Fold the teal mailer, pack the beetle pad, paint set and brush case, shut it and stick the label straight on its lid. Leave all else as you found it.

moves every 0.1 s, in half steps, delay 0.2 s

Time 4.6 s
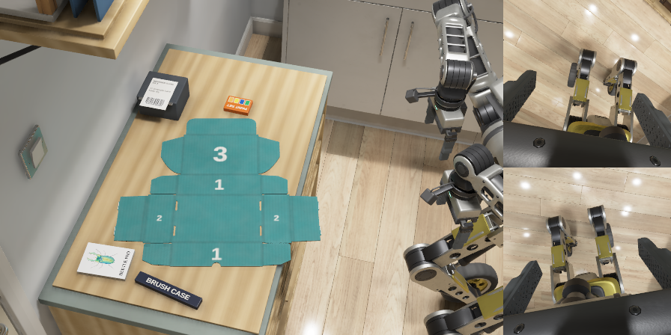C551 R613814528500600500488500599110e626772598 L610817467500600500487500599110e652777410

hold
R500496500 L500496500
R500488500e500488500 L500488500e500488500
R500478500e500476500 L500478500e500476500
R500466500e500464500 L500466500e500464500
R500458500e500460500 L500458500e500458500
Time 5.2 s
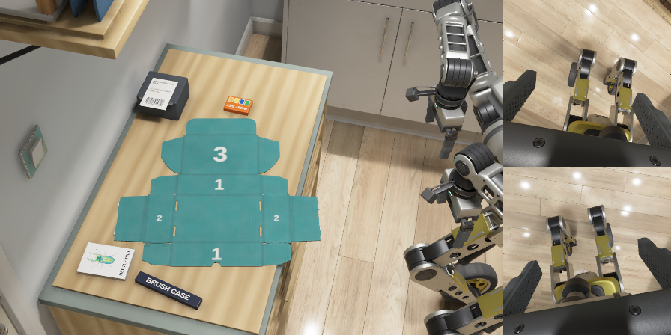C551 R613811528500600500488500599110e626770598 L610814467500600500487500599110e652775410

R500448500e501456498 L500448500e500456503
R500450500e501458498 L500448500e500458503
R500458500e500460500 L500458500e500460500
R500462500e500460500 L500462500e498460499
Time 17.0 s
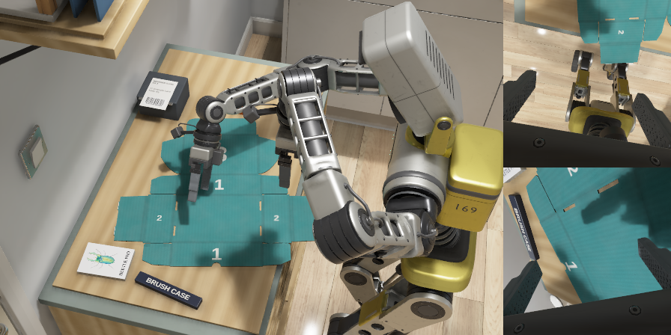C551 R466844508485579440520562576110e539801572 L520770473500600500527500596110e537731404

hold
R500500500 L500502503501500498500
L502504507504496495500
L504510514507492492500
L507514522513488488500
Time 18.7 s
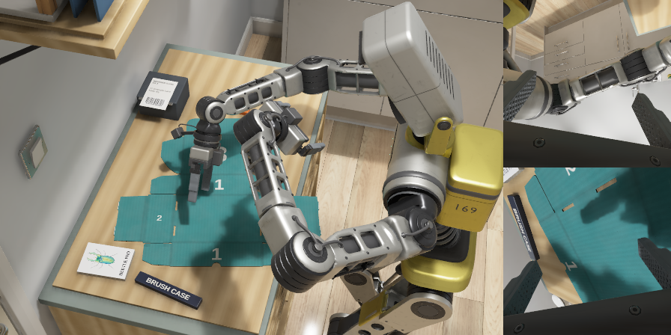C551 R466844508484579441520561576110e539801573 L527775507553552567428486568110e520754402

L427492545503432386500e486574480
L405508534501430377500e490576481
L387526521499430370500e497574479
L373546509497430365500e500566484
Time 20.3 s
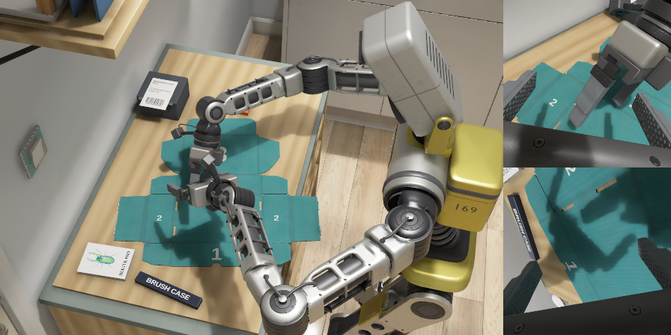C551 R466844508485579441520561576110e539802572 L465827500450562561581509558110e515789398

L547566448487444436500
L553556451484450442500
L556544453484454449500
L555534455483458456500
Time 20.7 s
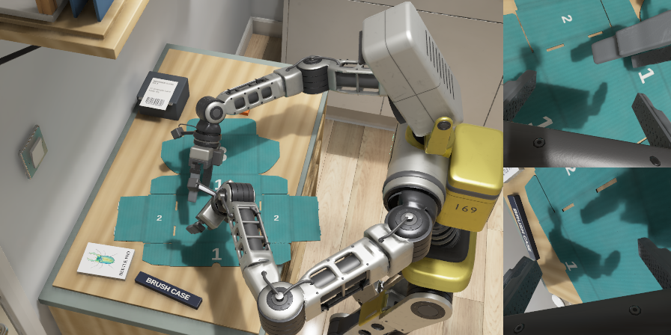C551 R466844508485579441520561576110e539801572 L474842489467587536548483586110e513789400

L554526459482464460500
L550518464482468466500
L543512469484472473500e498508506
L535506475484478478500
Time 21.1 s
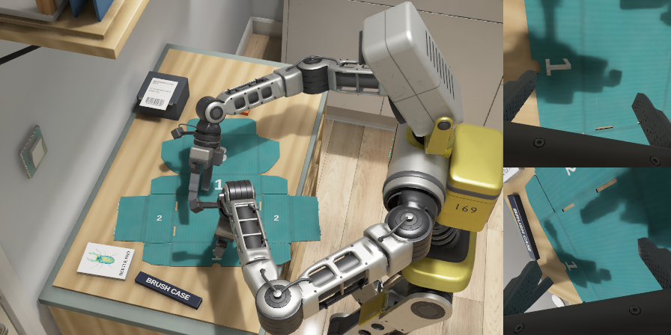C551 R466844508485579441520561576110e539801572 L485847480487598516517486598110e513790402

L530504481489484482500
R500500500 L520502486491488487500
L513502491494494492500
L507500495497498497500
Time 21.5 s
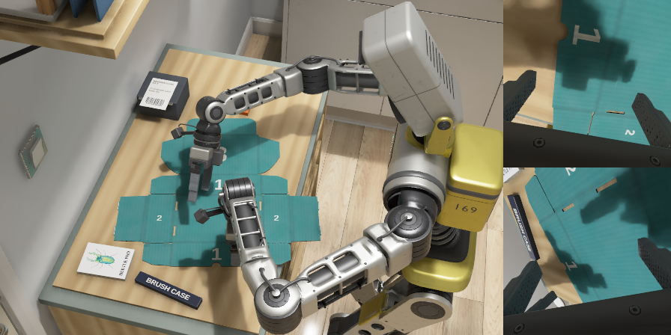C551 R466844508485579441520561576110e539801572 L492848475499600506502494600110e512791403

hold
hold
hold
R500514500500500500460 L500518503500500500490
R502528501500500500460 L502536507500498500500
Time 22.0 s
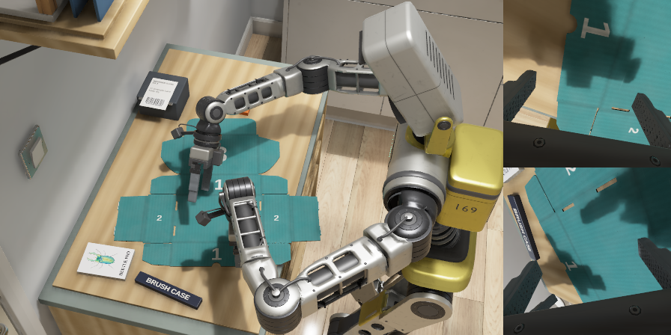C551 R466844508485579441520561576110e539801572 L493849474500600504501496600110e512790403

R503540500500498500460 L505548510
R503544500500498500460 L504550511
R503546500500500500460 L502544507501500498500
R502548501500500500467 L502530501
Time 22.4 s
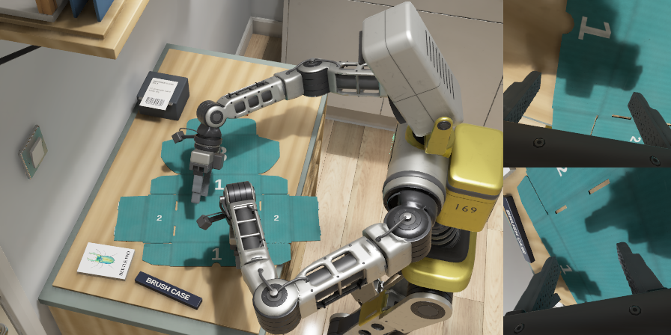C551 R467850508485579440519561576048e540805571 L493856476500600504500496600100e512795405

R500552500 L500514500
R498556499
R498542499502500501500
R499542502
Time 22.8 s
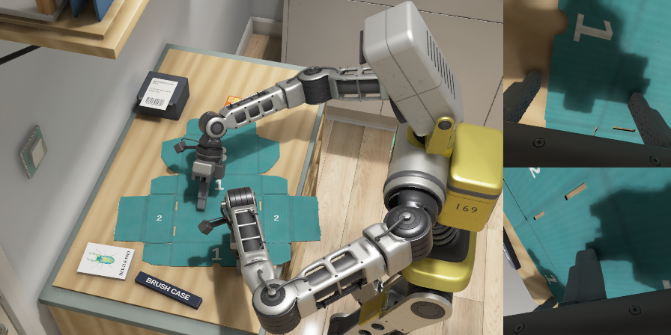C551 R467859508485578440519562576000e541809569 L493860476500600503500497600100e512796406

hold
hold
L501508508
L501504520
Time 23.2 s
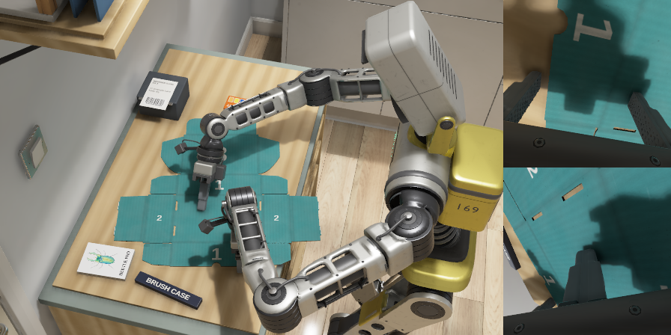C551 R467859508484577439518563575000e541810570 L493860476499600503500497600100e512796406

L501502527
L498502524
R498540499 L497500519
L497496519
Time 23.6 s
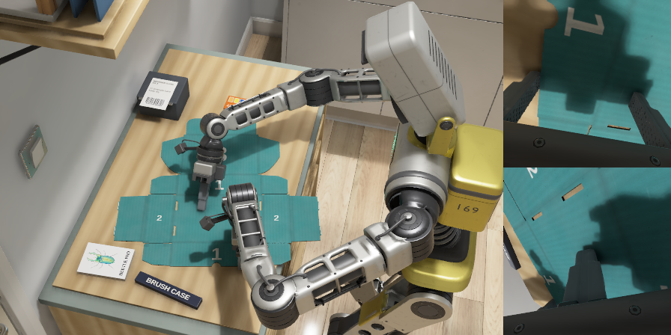C551 R467859508484577439518563575000e541810570 L494860479500600503500497600102e511797408

L497486519
L496476517
L495466524
L495462524
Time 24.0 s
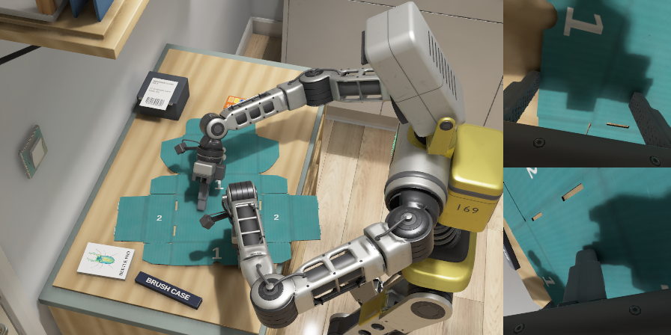C551 R467859508484578439518563576000e541810570 L494858479500600502500498600102e510796409

L495474509
L495500475
L496524468
L496536483
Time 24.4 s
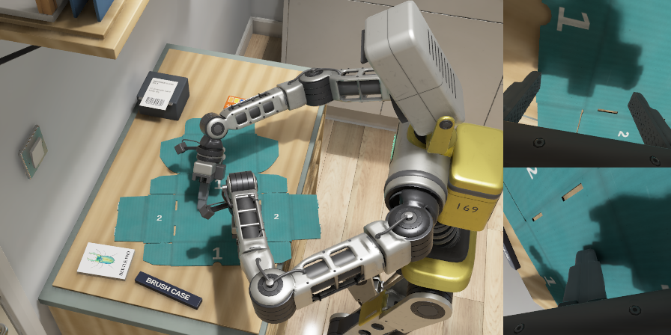C551 R467859508484578439518563575000e541810570 L494854479500600505500495600100e510794407

L496534499
L495522506
L496502510
L495482515
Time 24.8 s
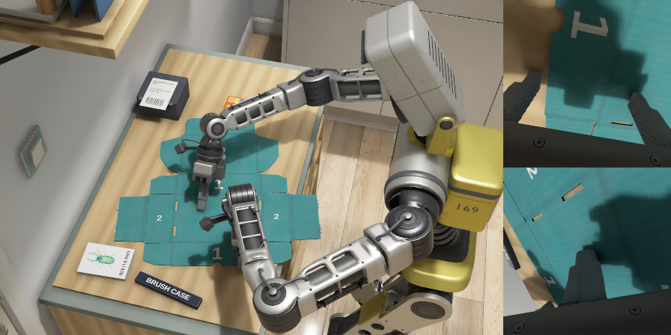C551 R467859508484578439518563575000e541810570 L494859478500600505500495600100e511797406

L494462522
L494452532e483474525
L495456546
L494464553498500499462
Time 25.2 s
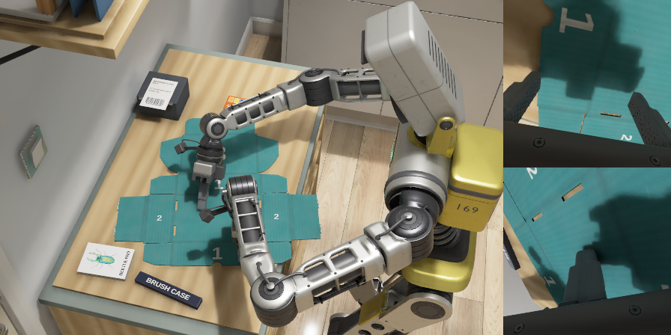C551 R467859508484578439518563575000e541810570 L494852483500600505500495600100e509794410

L495480546
L494496532500500500460
L494512522
L494522516
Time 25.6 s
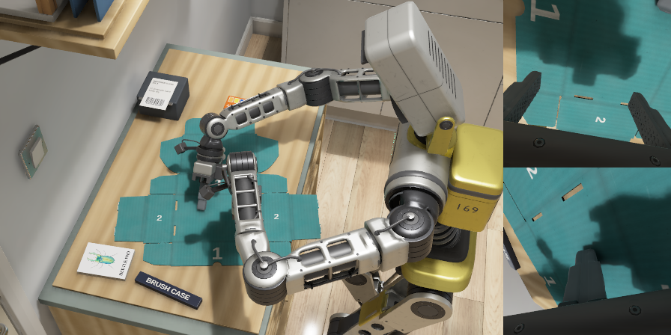C551 R467859508484578439518563575000e541810570 L494846492500600504500496600100e506792419

L495524515501500498460
L494520510501500498464
L495504490
L496488468
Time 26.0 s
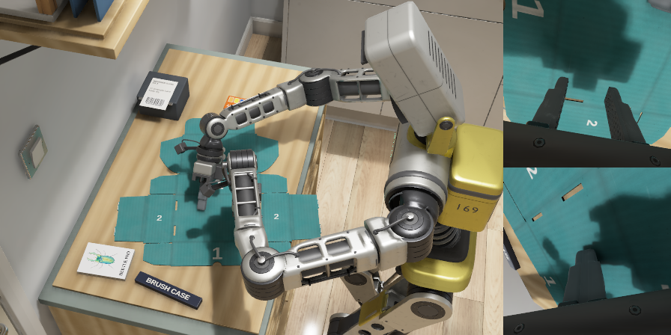C551 R467859508484578439518563575000e541810570 L494850495500600504500496600024e505794422

L498490451
L498504448
L496510465
L496506486
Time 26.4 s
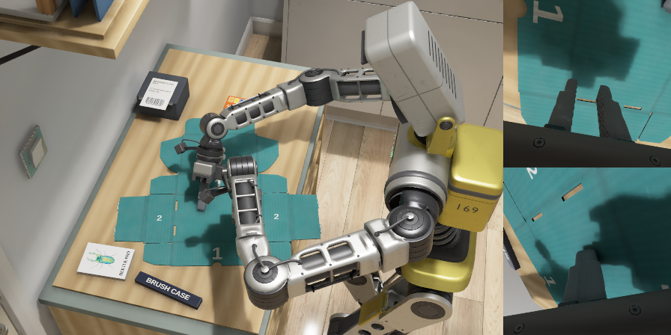C551 R467859508484578439518563576000e541810570 L494848487500600505500495600024e508793413

hold
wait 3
L493504499
L490506499
L490506499
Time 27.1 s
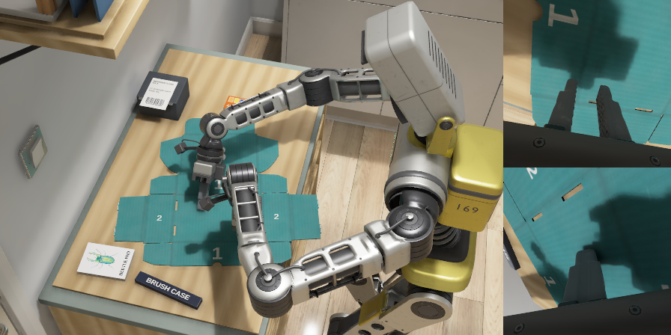C551 R467859508484578439518563576000e541810570 L494849485500600505500495600024e508793412

hold
hold
R500542500 L497508495500498500540
R500544503 L499516486500496500540
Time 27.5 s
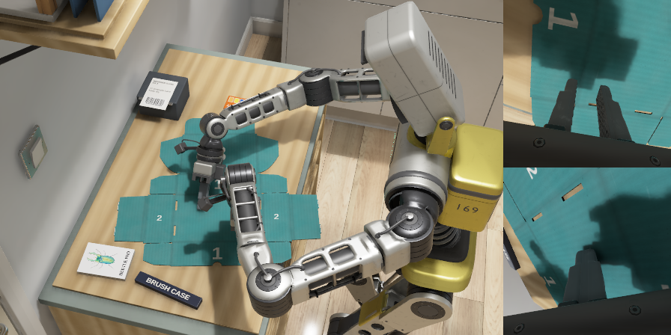C551 R467859508484578439518563576000e541810570 L493849485500600505500495600024e508793412

L499532465498498499540
L498546451498500499540e520508462
L496548465501500498532e516510472
L495540490e507512492
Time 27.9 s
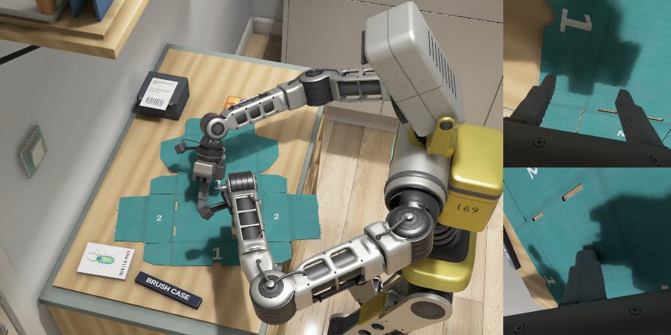C551 R467859508484577439518564575000e541810570 L494855478500600504499496600098e511794407

L495528503
L496518507
L496510510
L496508517
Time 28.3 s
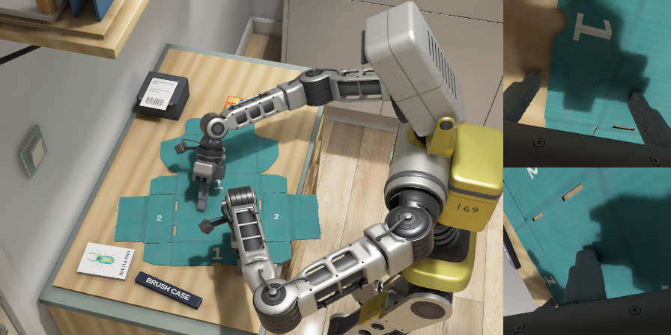C551 R467859508484577438518564575000e541810570 L494860477500600504498496600101e512796406

L495508527501500498500
L495506530
L496504526
L496500523
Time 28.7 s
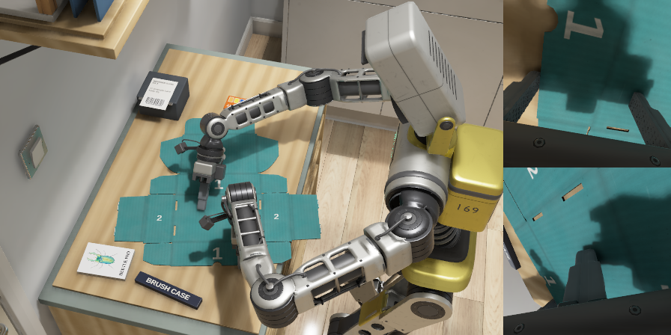C551 R467859508484577439518563575000e541810570 L494860479500600502498498600103e510797409

R500546500 L496492523
L494480522
L495468527
L494464529
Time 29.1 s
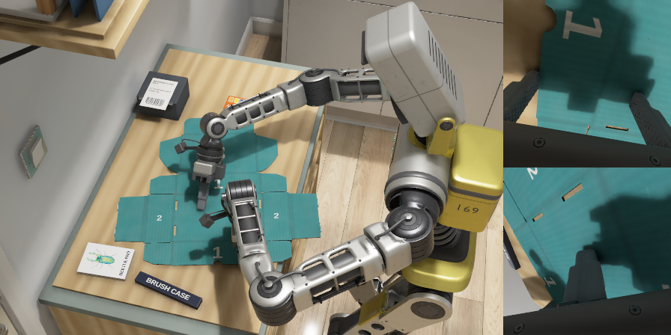C551 R467859508484577439518563575000e541810570 L494859480500600501498499600103e510796410

L495476509
L495494485
L498522469
L496534480
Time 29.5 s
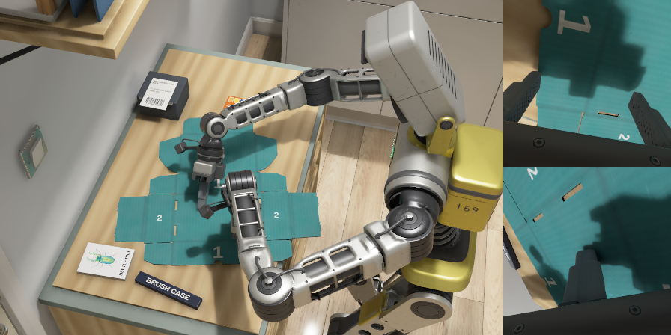C551 R467859508484577438518564575000e541810570 L494854481500600503498497600101e510794409

L496534499
L495524506
L495504512
L494482513
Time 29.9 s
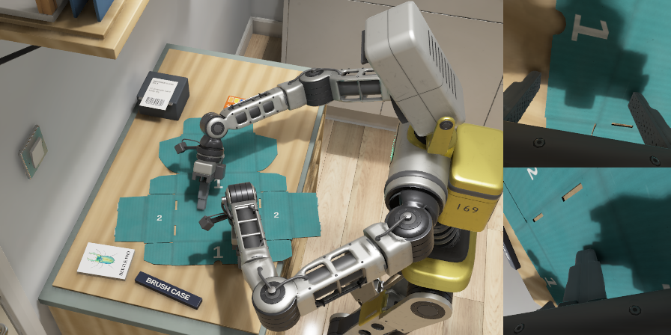C551 R467859508484577439518564575000e541810570 L494859479500600504498496600101e511797407

L493462523e487478518
L494454532
L493456544
L494464553500500500462
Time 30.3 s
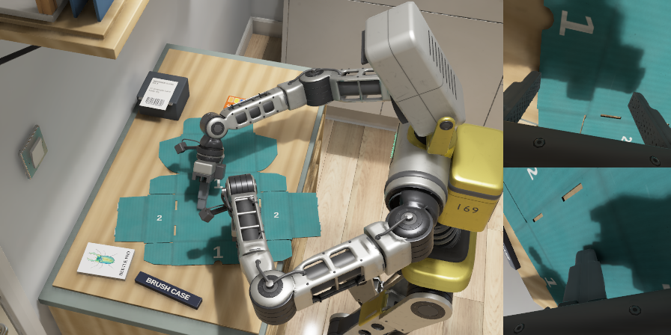C551 R467859508484577439518564575000e541810570 L494852483500600504498496600101e509794411

L494480547
L494496532501500498460
L493512520501500498468
L494522519500500500484
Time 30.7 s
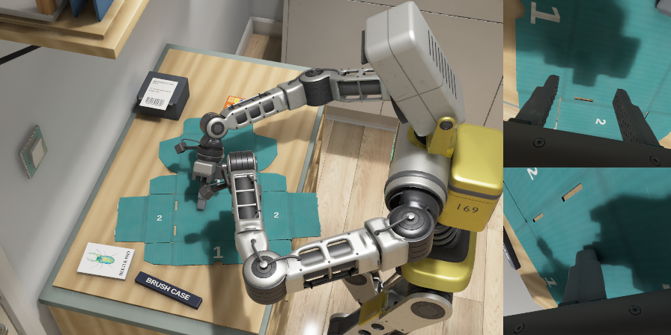C551 R467859508484577439518564575000e541810570 L494846493500600504498496600040e506792420

L494526516
L496520510
L496504489
L495490466
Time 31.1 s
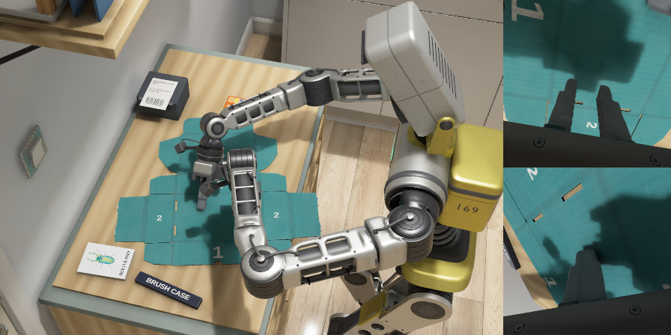C551 R467859508484577439518564575000e541810570 L494850496500600504498496600024e505794423

L495492451
L496504446
L497508463
hold
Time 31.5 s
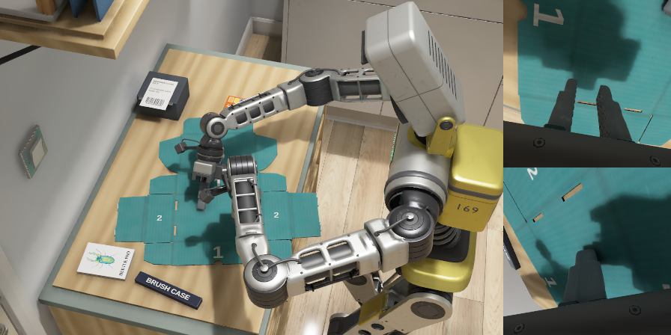C551 R467859508484577439518564575000e541810570 L494849487499600504498496600024e507793414

hold
hold
R502546501 L497508495500498497540
R502546504 L498516487500498497540
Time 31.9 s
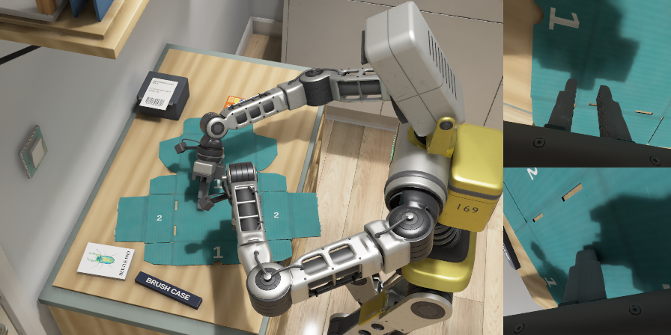C551 R467859508484577439518564575000e541810570 L494849486499600504498496600024e508793413

L499532467500498500540e514506472
L499546452500498500540e521506457
L498548466501500498534
L497540492
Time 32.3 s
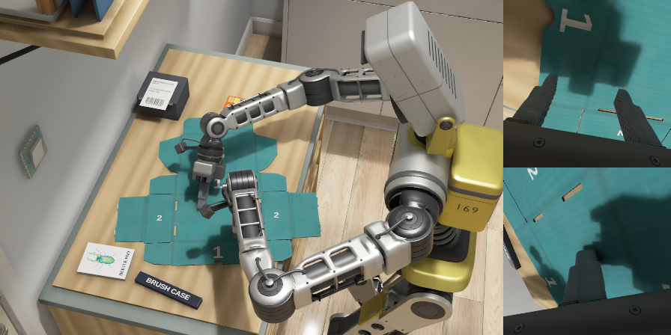C551 R467859508484577438518564575000e541810570 L494854479500600504497496600095e511794407

L495528503
L495518506
L495510509
L496508517500500500500
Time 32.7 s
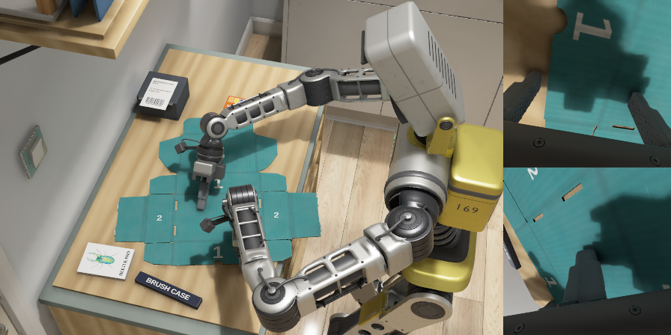C551 R467859508484577438518564575000e541810570 L494860478500600504497496600100e511797407

L495506530
L494506537
L494504532
L494500529
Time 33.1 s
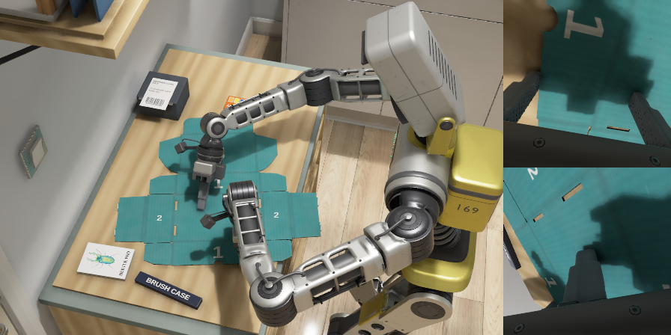C551 R467859508483577439518564575000e541810570 L494860480500600502497498600102e510797410

L493492526
L493482523
L492470528507502501507
L492466528
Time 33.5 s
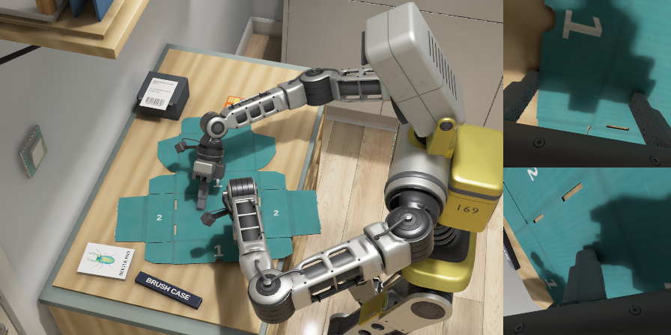C551 R467859509483577439518563575000e542810570 L495859482500600501496499600103e509797412

L493476508
L495492485
L494514476
L496532483
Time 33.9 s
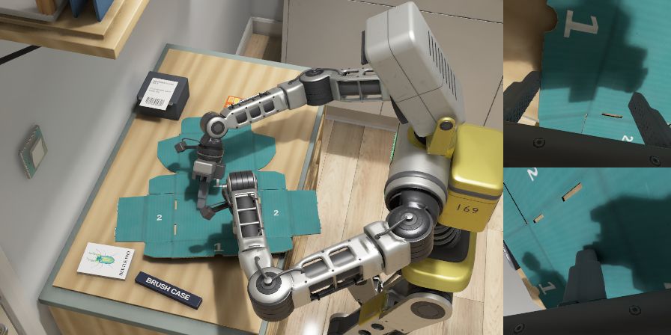C551 R467859509483577438518564575000e542810570 L494854482500600504497496600100e510795409

L495534496
R503546500 L496524502
R502546501 L496502510
L494484516
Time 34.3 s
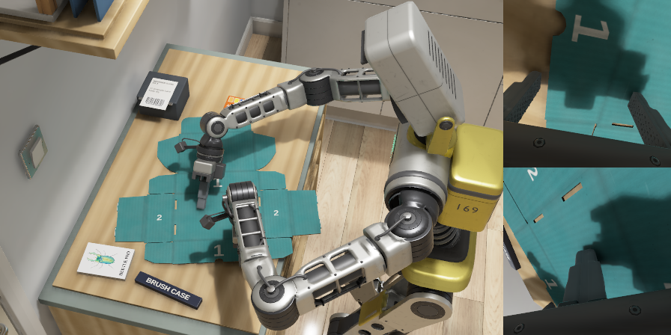C551 R467859509483577438518564575000e542810570 L494859480500600504497496600100e511797408

L492464525e487478518
L494454532
L493454544
L494464553498500499462
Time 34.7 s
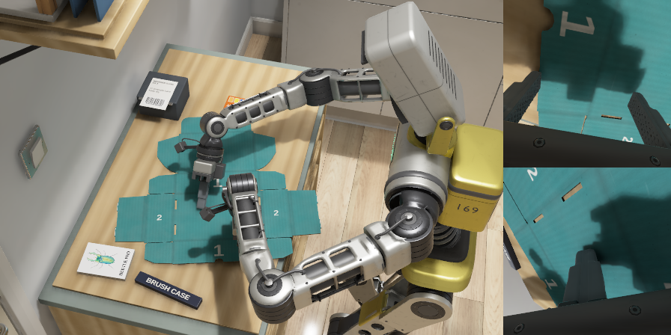C551 R467859509484577438518564575000e541810570 L494852485500600504497496600100e508794412

L492480546
L494496532501500498460
L494512522501500498469
L493522518500500500478
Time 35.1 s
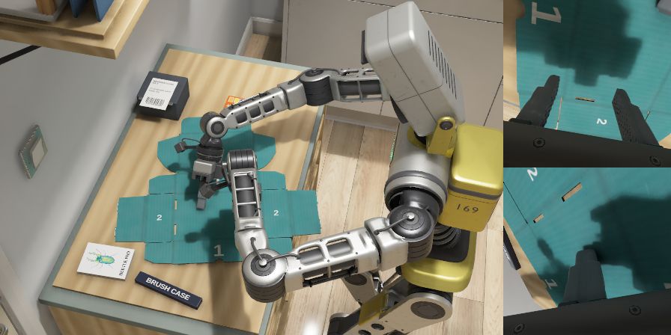C551 R467859509484577438518564575000e541810570 L494847494500600504497496600033e505792421

L494526516
L496520510
L495504490
L496488468
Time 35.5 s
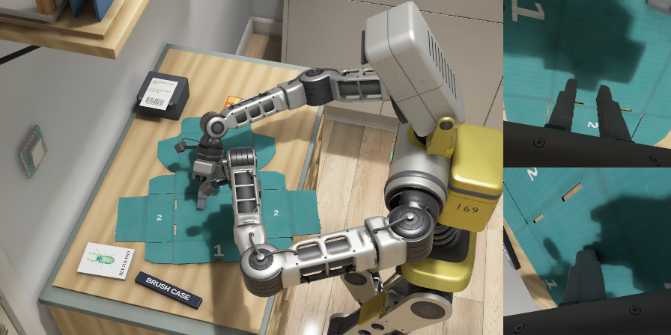C551 R467859509484577438518564575000e541810570 L494850497500600504497496600024e505794424

L498492451
L499504446
L496510465
L495506488
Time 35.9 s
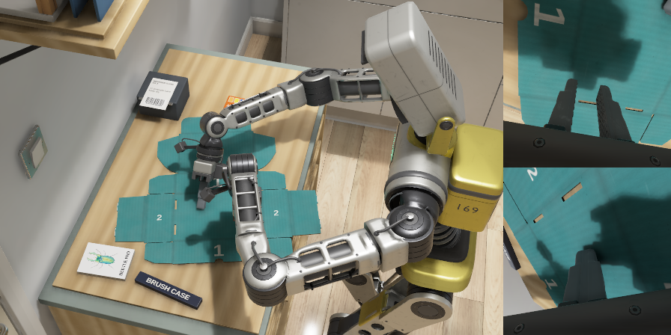C551 R467859509484577439518564575000e541810570 L494849488499600504497496600024e507793415

hold
hold
L497508495501498498540
L498516487501496498540
L499532467500496500540
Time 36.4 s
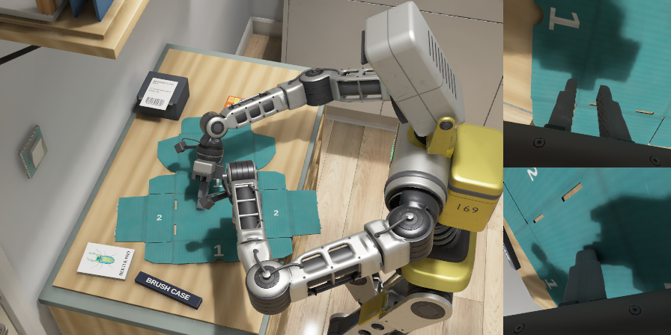C551 R467859509484577438518564575000e541810570 L494849487500600504497496600024e508793413

L500546455498498499536e520510459
L498548466e514510475
L495540490e505512494
L495530503e500510503
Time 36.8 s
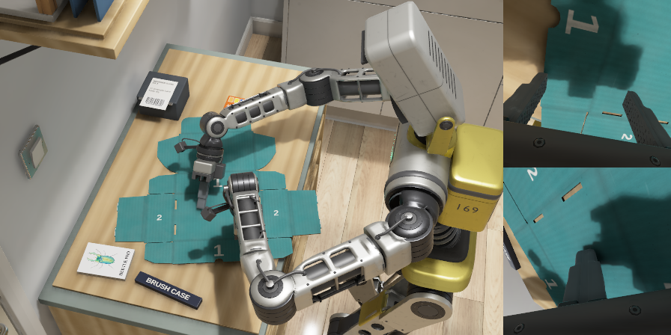C551 R467859509484577439518564575000e541810570 L495856479500600504494496600100e511796407

L495520506
L495510509
L495508515
L494508522
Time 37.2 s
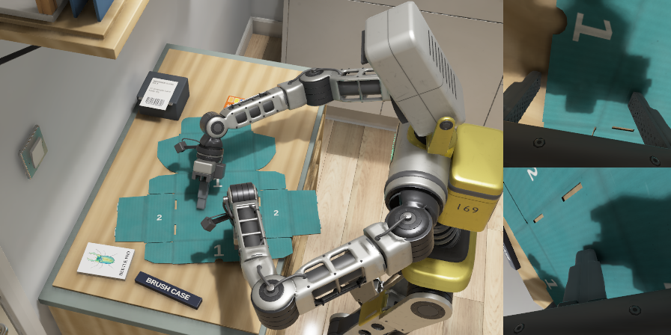C551 R467859509484577439518564575000e541810570 L495860480500600503494497600101e510797409

L495508524
L496508517
hold
hold
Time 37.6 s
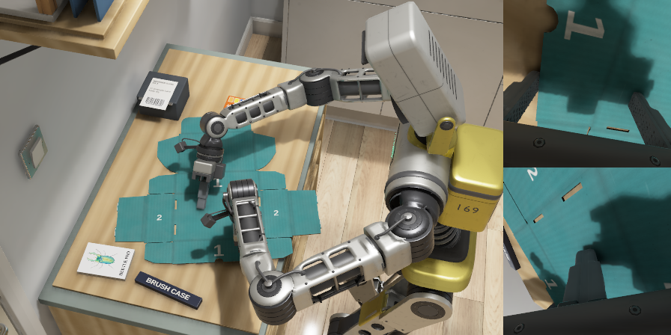C551 R467859509484577439518563575000e541810570 L494860482500600502494498600102e509797411

L496504517
hold
L496502517
L496500517
L496496517
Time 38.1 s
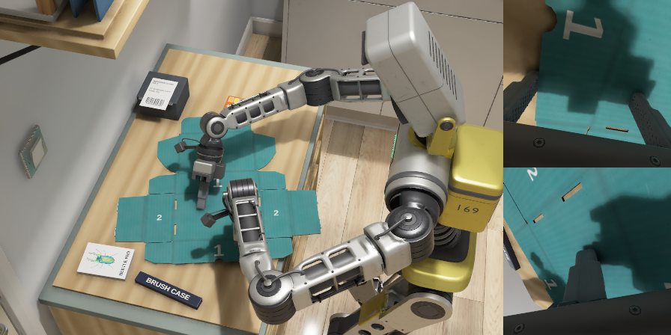C551 R467859509484577439518563575000e541810570 L494860482500600502494498600103e509797411

L496494517
L496492517
L494492519
L494490519
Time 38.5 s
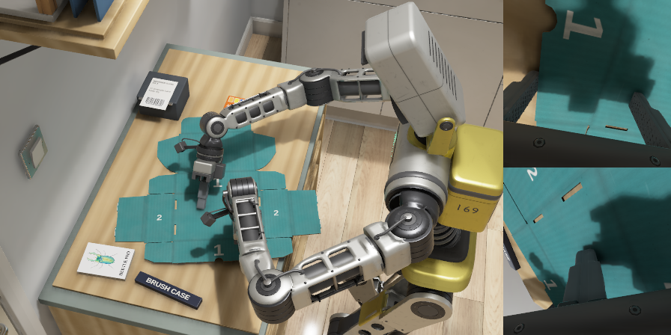C551 R467859509484577439518563575000e541810570 L494859482500600501494499600103e509797411

L494488519
hold
hold
L496500517
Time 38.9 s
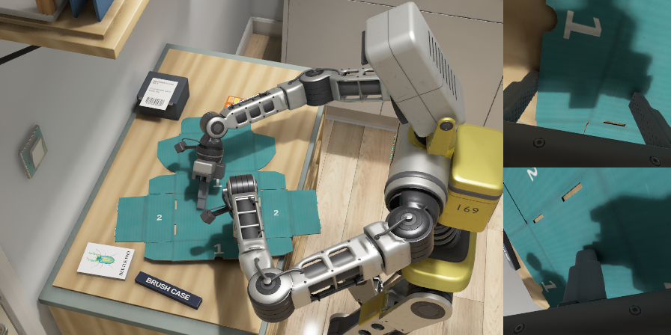C551 R467859509484577439518563575000e541810570 L494857482500600501494499600103e509796412

hold
L496498517507502501500
L494492519510502501500
L494484522513500500500
L493478523518500500500
L495474524523502501500
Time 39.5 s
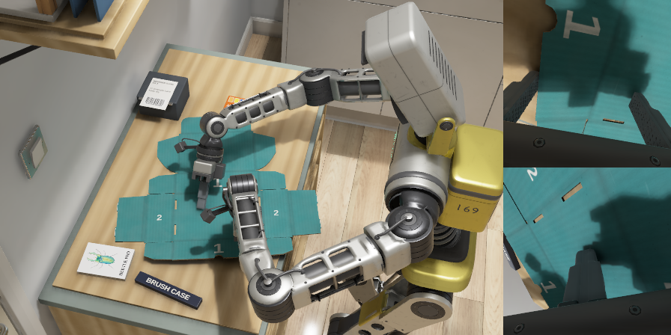C551 R467859509484577439518563575000e541810570 L494856483500600504494496600103e509796411

L493472526527502502500
L494472529530500502500
L492476533526500501500
L493480536520502501500
